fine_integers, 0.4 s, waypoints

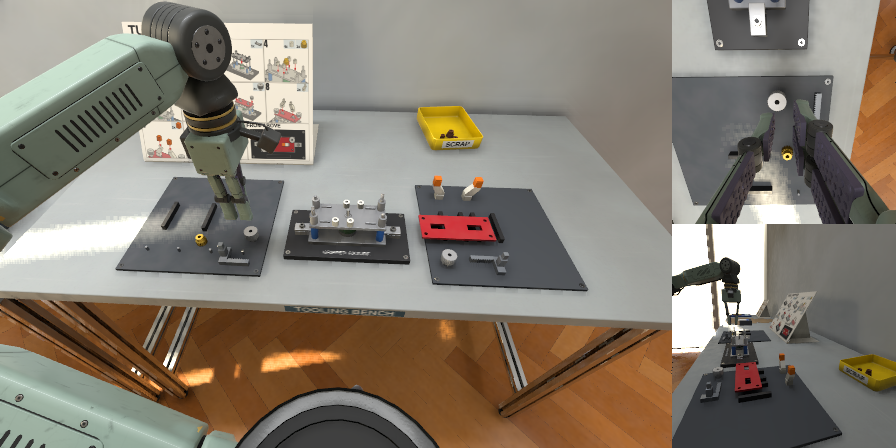R 615 165 957, 0 -1 -100, -100 6 0, 17. Base. Camera 236 1 1320, 68 1 -73, 1 -100 0
61468,16547,95665,21530,-22789,29,1749,0,0,0

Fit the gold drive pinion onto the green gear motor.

61435,25145,92253,22630,-21697,-7,1748,-2,6,0
